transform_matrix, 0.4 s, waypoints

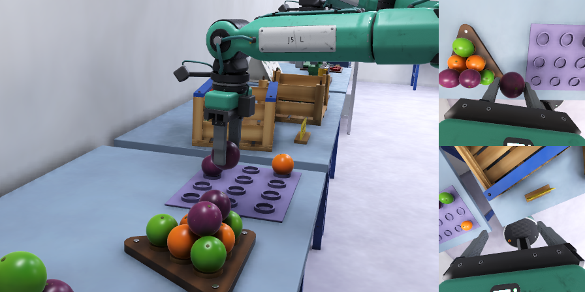R 576 52 265, 0 0 -100, 0 -100 0, 110. L 498 662 147, 0 -1 -100, 9 -100 1, 52. Camera 70 1473 415, 46 -85 -27, -87 -49 4
right matrix: 1.000 0.000 -0.002 0.576 0.000 -1.000 -0.002 0.052 -0.002 0.002 -1.000 0.265; gripper: 0.110
left matrix: 0.996 0.085 -0.003 0.498 0.085 -0.996 -0.006 0.662 -0.004 0.005 -1.000 0.147; gripper: 0.052

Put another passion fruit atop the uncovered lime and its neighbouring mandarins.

right matrix: 1.000 0.000 -0.001 0.576 0.000 -1.000 -0.001 0.052 -0.001 0.001 -1.000 0.265
left matrix: 0.973 0.231 -0.002 0.496 0.231 -0.973 0.004 0.798 -0.001 -0.005 -1.000 0.143; gripper: 0.049
